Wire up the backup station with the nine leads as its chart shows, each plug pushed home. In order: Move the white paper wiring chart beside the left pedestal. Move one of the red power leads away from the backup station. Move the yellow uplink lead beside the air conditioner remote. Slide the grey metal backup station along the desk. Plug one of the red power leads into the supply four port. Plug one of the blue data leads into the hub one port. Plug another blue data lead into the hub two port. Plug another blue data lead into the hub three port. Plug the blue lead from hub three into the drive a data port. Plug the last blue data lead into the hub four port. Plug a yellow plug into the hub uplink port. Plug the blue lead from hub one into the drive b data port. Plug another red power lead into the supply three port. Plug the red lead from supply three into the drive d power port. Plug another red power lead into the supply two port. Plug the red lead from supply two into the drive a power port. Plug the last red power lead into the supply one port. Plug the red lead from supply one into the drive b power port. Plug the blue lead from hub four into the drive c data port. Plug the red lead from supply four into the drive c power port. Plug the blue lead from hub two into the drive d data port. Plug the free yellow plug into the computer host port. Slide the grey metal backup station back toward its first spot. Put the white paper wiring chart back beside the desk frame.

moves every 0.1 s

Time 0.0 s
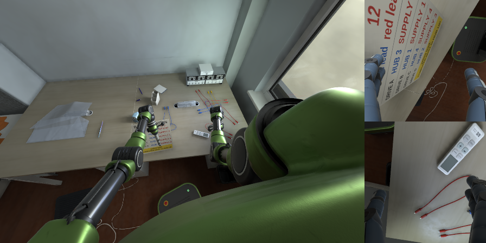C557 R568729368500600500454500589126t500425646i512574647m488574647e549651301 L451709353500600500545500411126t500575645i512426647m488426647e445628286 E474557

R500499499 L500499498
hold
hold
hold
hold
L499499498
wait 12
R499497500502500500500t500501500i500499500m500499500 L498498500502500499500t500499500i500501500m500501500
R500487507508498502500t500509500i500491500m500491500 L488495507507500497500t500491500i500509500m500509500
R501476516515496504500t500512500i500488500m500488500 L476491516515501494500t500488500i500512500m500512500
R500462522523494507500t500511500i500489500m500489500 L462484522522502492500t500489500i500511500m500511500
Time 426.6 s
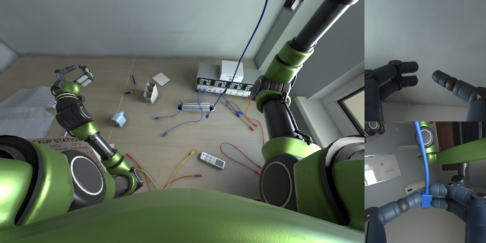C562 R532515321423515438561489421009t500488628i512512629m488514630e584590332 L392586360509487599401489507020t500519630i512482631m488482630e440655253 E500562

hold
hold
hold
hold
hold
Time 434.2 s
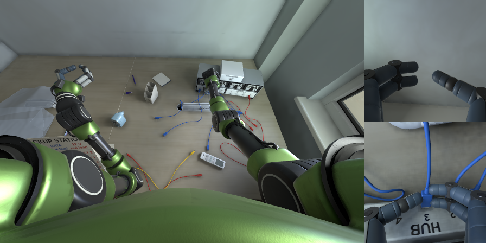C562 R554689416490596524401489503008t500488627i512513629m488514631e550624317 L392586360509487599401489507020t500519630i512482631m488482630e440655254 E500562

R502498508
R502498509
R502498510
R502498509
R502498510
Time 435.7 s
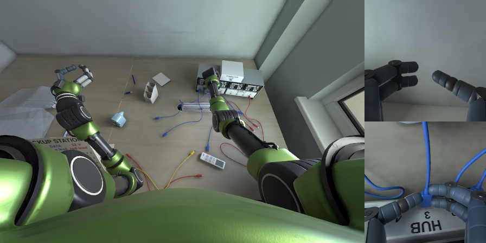C562 R554689416490596525401489503008t500488627i512513630m488514631e550624316 L392586360509487599401489507020t500519630i512482631m488482630e440655253 E500562

hold
hold
R500498498
hold
hold
hold
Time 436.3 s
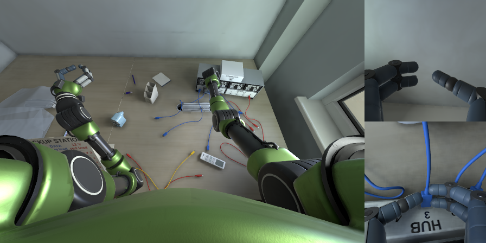C562 R554689416490596525401489503008t500488628i512513630m488514631e550623317 L392586360509487599401489507020t500519630i512482631m488482630e440655253 E500562

Rm500488493
Rt500510494i500492496m500491495
Rt500501499i500499499m500497498
Rt500494502i500505501m500503500
R500499498t500492502i500506501m500504500
Rt500492502i500506501m500504500
Rt500496500i500503500m500503499
Rt500499500m500501500
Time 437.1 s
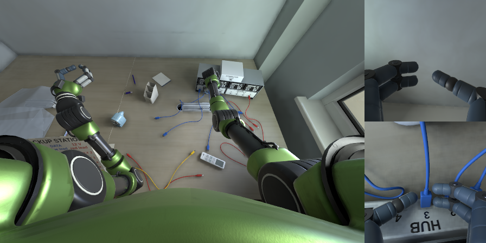C562 R554689416490596525401489503022t500480629i512519631m488519631e550624317 L392586360509487599401489507020t500519630i512482631m488482630e440655253 E500562

hold
R500497494
R499493489
R497486483
R496477480
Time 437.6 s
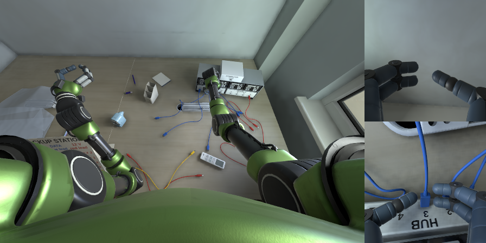C562 R553686412490596525401489503022t500480629i512519630m488519631e550627313 L392586360509487599401489507020t500519630i512482631m488482630e440655253 E500562

R497464480
R498452483
R501443487501500501500
R505438490503499502500
R517441490509497504500
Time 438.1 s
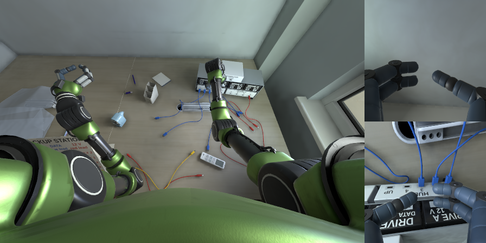C562 R554663406488595528401487502022t500480629i512519630m488519631e550632308 L392586360509487599401489507020t500519630i512482631m488482630e441655253 E500562

R529446488516495505500
R541451481524493506500
R548452475530493505500
R550450469533493503500
R548448466534495502500
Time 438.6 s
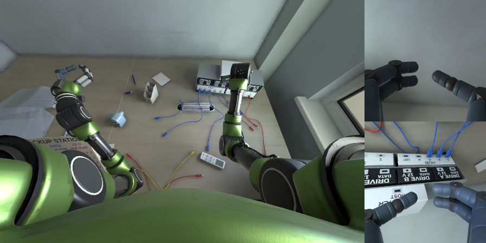C562 R570642399478579557402482487022t500480629i512519630m488519631e560643293 L392586360509487599401489508020t500519630i512482631m488482630e440655253 E500562

R545446464534497500500
R542446464534498499500
R540444463534500498500
R539444463533502497500
R538444462533504497500
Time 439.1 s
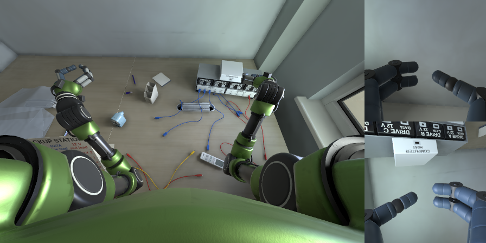C562 R591614382478537590402495478022t500480629i512519630m488519631e565652271 L392586360509487599401489507020t500519630i512482631m488482630e440655254 E500562

R537444462532505496500
R535447462531506496500
R533450463529506496500
R528457466526506496500
R523464469522506496500
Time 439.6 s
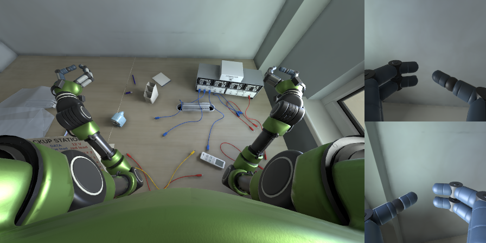C562 R605591366487496599401509487022t500480629i512519630m488519631e563655258 L392586361509487599401489507020t500519630i512482631m488482630e440655254 E500562

R515476478515504497500
R508488489
hold
hold
hold
hold
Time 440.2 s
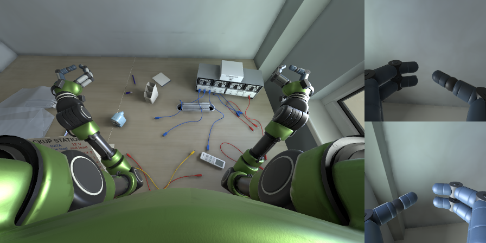C562 R608586363489486598401512491022t500480629i512519630m488519631e562655255 L392586361509487599401489507020t500519630i512482631m488482630e440655254 E500562

R500497498 L500496499
R500490499e500491500 L500490499e500491500
R500482499e500482500 L500482499e501482499
R500474499e500475501 L500474498e500475500
R500470498e502474504 L500469498e498474503
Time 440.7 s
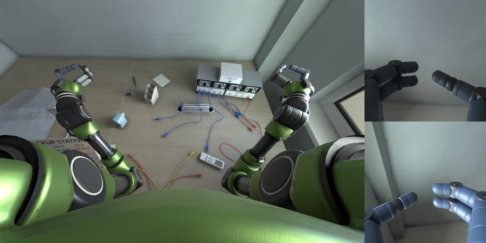C562 R608586363489486598401512491022t500480629i512519630m488519631e562655255 L392586361509487599401489507020t500519630i512482631m488482630e440655254 E500562

R500469498e503474504 L500469498e497474504
R500472499e502475503 L500472499e499475502
R500474499e501475501 L500475499e500476500
R500476499e500476500 L500476499e501476499
R500475499e500476500 L500475499e500476500
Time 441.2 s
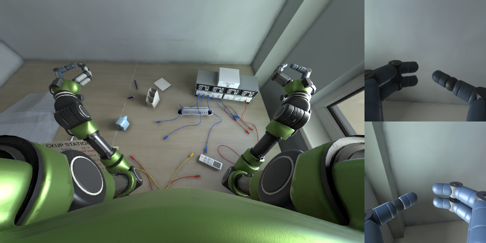C562 R608584363489486599401512491022t500480629i512519630m488519631e563655256 L392584361509487599401489507020t500519630i512482631m488482630e439655255 E500562

R500476499e500476500 L500475499e500476500
R500475499e500476501 L500475499e500476500
R500476498e500476500 L500476499e501476499
R500480498e498476497 L500480499e503476496
R500487498e497482495 L500487499e504482495
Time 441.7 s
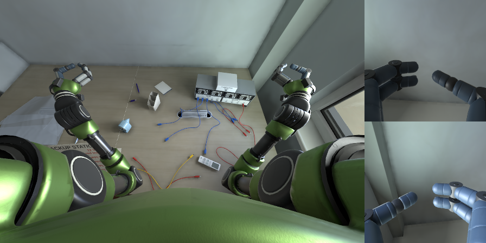C562 R608585362489486598401512491022t500480629i512519630m488519631e562655255 L392585361509487599401489507020t500519630i512482631m488482630e440655255 E500562

hold
hold
hold
L500499499
hold
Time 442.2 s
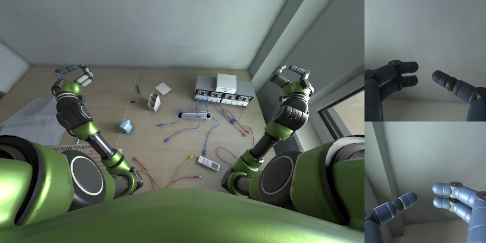C562 R608586363489486599401512491022t500480629i512519630m488519631e562655254 L392586361509487599401489507020t500519630i512482631m488482630e440655254 E500562

hold
B495500500
B482500499
B467501497
B457502496
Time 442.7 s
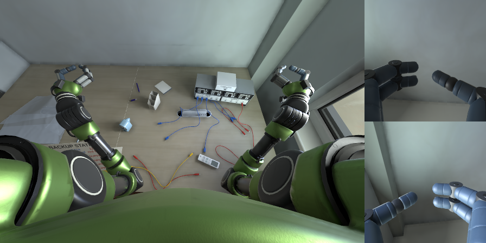C562 R608587361489487599401511491022t500480629i512519630m488519631e561655248 L392587360509488599401489508020t500519630i512482631m488482630e440655248 E500562

B456502497
B464501498
B479500498
hold
hold
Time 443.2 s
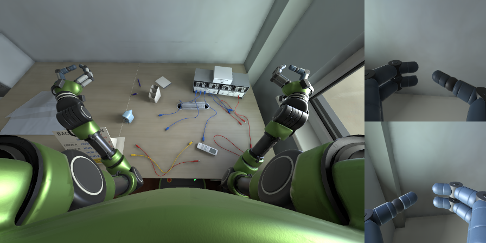C561 R608585364489486598401512491022t500480629i512519630m488519631e562655258 L392585362509487599401489507020t500519630i512482631m488482630e440655257 E500562

hold
R500499498
hold
hold
hold
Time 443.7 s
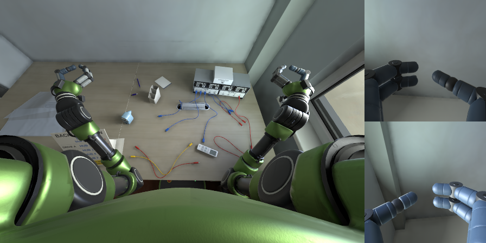C562 R608586362489486598401512491022t500480629i512519630m488519631e562655255 L392586360509487599401489507020t500519630i512482631m488482630e440655254 E500562

hold
hold
hold
hold
hold
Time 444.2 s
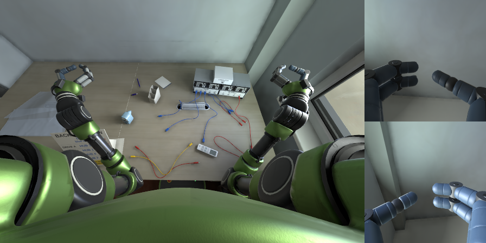C562 R608586363489486598401512491022t500480629i512519630m488519631e562655254 L392586361509487599401489507020t500519630i512482631m488482630e440655253 E500562

R503513496496502507500t500498500i500502500m500502500
R505529495491504514500
R507544492487507522500t500499500 L500500500
R507551489486509527500
R505556485486511532500
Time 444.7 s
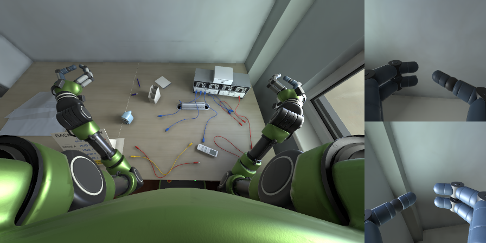C562 R611598361497496600400492496025t500478630i512521631m488520631e559656250 L392586361509487599401489507020t500519630i512482631m488482630e440655254 E500562

R502558483487513535500
R498559481488515536500
R494559481489517536500
R489557482491518535500
R486556483492519535500
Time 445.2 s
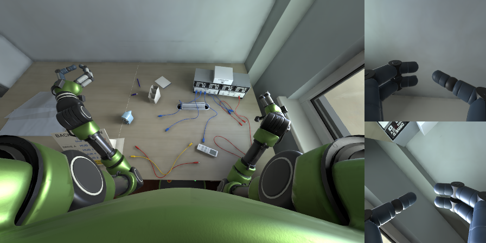C562 R610627353517520597425439526025t500479630i512521631m488521631e554655242 L392586361509487599401489507020t500519630i512482631m488482630e440655254 E500562

R482555483493521535500
R479555483494522534500
R474555484494523533500
R471555485494524533500
R468555486493525532500
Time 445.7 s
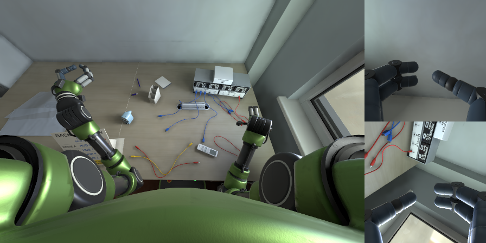C562 R600653345532542585479416550025t500479630i512521631m488521631e552655235 L392586361509487599401489507020t500519630i512482631m488482630e440655254 E500562

R466556486493526531500
R463555486492527529500
R461555486492528528500
R460553486491529527500
R459551487490530527500
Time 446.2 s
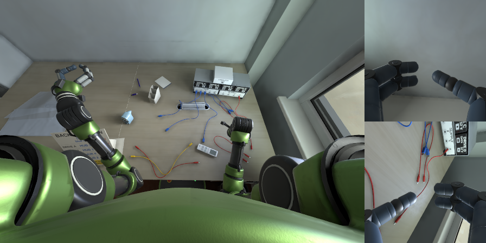C562 R584679339540568562539427555025t500479630i512521631m488521631e554655233 L392586361509487599401489507020t500519630i512482631m488482630e440655254 E500562

R458548487489530526500
R457545488489531525500
R457541489489531524500
R458537490488532524500
R458531492487532524500
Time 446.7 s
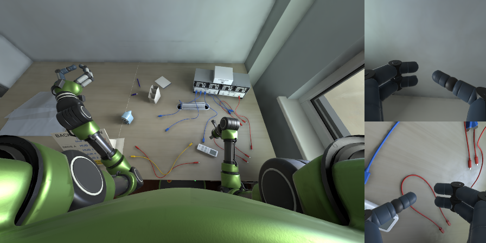C562 R564700332532590529585459534025t500479630i512521631m488521631e556655237 L392586361509487599401489507020t500519630i512482631m488482630e440655254 E500562

R459526494487531523500
R461521496487530522500
R464516498487528520500
R469511500488525518500
R474507501490521515500
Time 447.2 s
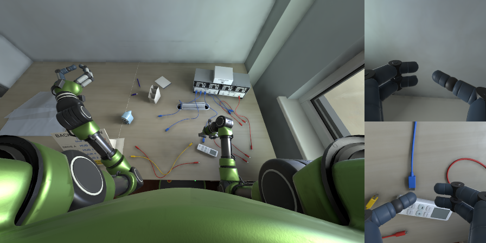C562 R546710330508600498600492496025t500479630i512521631m488521631e556656244 L392586361509487599401489507020t500519630i512482631m488482630e440655254 E500562

R484503501494513510500
R493501500
hold
hold
R501510500
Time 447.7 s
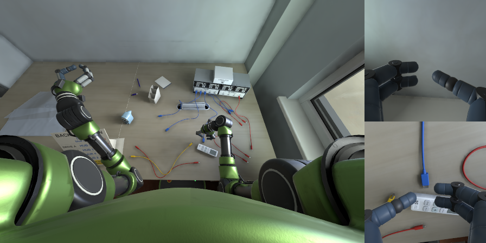C562 R542711330499600492599500485025t500479630i512521631m488521631e556656245 L392586361509487599401489507020t500519630i512482631m488482630e440655254 E500562

R501521500
R501527500
R500526500
R500522500
R500517499
